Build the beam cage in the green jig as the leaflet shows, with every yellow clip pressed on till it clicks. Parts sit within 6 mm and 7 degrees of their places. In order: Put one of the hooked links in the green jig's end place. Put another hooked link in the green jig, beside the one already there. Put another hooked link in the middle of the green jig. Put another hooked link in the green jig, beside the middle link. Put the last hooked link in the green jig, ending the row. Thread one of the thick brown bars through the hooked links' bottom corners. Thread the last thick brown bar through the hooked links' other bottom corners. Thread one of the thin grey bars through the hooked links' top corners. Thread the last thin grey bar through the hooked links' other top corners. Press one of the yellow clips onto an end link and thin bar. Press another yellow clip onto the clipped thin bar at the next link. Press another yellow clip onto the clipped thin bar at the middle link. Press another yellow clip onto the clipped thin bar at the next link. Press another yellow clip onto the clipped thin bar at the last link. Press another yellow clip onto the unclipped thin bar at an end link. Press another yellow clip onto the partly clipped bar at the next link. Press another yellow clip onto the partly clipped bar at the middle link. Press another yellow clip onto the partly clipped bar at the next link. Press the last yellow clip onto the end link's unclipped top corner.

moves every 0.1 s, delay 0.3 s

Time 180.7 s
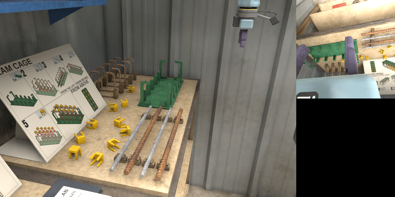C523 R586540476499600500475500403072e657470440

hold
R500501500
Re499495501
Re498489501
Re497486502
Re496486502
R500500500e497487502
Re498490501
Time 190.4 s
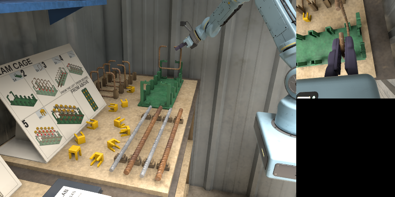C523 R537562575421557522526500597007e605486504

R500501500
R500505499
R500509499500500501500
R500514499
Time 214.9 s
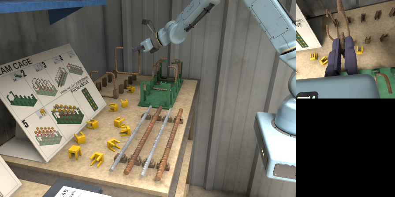C523 R491553528412541525526498596007e586479476

R546515489499500500500
R531515493499500500500
R516513497
R506509499
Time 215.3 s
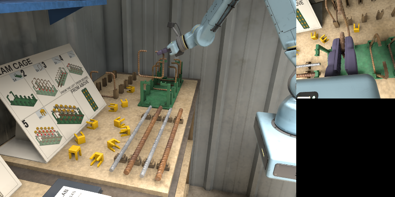C523 R517557521412541524526500597007e596472473

hold
hold
hold
R500505500
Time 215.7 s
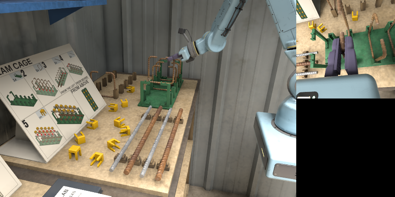C523 R523562520412541524526500597007e596473474

R500510500e496505508
R500515500
R501519500
R500523500
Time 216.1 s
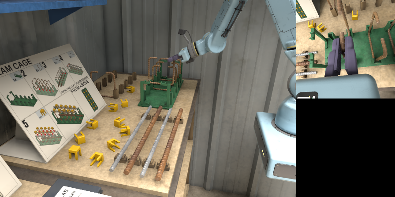C523 R523564520412541524526500597007e595474476

R501524501499500500500
R501519502
R501513502499500501500
R500506501499500501500
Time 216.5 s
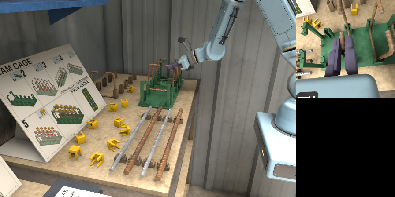C523 R523574520412541523526501597007e588479481

hold
hold
R500500500
R500500500500500500513
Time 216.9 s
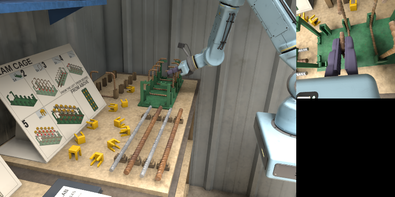C523 R523577521412541523526502596007e586482483

hold
hold
hold
hold
R501500502
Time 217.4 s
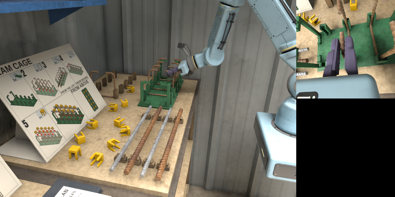C523 R523577521412541523526502596020e586482483

R501500504
R501500504
hold
hold
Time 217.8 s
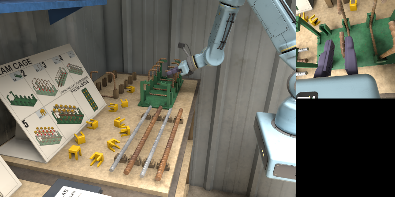C523 R523577522412541523526502596021e586482484

hold
R502493499
R503486499
R504478498
R502473498500500500503
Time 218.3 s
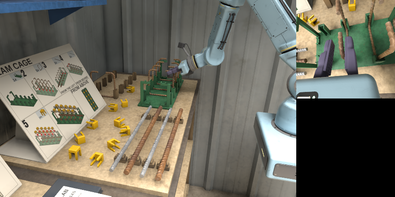C523 R523577522412541523526502596021e587481483

R492476497501500500500
R477485497
R459494497501500499500
R447499496502500499500
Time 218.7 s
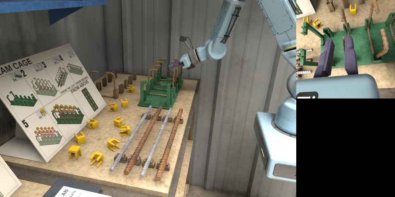C523 R524567521412541523526502596024e594475477

R440505496502500499500
R437509496502500500500e464522500
R437512497502500500500
R439514498502500499500
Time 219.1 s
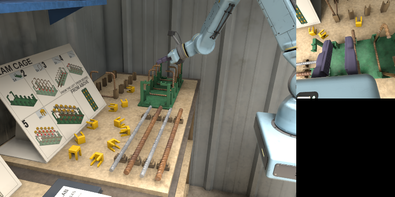C523 R505564520412541524526500597024e583480475

R444515499
R453515500502500500500
R468512502
R481509501
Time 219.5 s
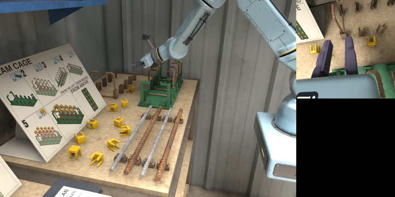C523 R478570518413542525526497597024e567492474

R492505501
hold
hold
hold
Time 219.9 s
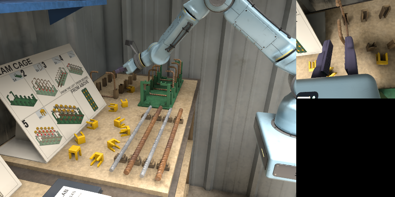C523 R465574519413541526526496596024e560499474

hold
R495502502
R490505503
R485508503
R482508503
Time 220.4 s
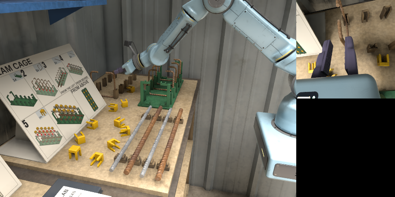C523 R465574519413541526526496596024e560499475

R483508502
R487506500
R493502499
R498501500
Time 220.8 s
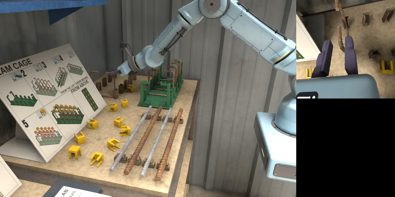C523 R458578520413541526526496596024e556506476

hold
R501500500501500499476
hold
R500500500500500500500
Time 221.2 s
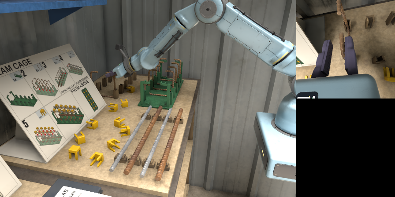C523 R455579520413541526526496596024e554507476

hold
hold
hold
hold
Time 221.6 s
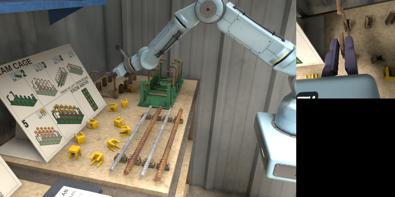C523 R455579520413541526526495596008e555507476

hold
R499493499
R499485499
R499471499
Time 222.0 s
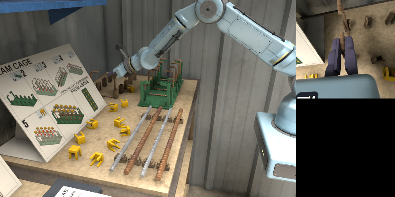C523 R456579520413541526526495596007e555507476

R500462499
R502460497
R506463497
R518472494499500501500e523476499
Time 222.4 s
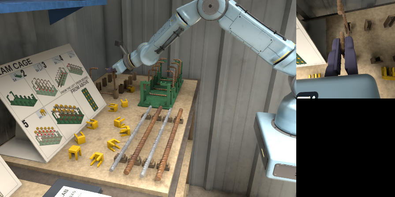C523 R455570520413542526526495596007e559501476

R532480490
R547487487499500501500
R557492484
R562496483499500500500
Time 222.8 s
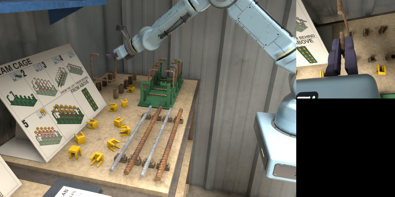C523 R461556518413542525526496596007e569490474

R563500483499500500500e537472488
R563504483499500501500
R562508484498500501500
R555512485
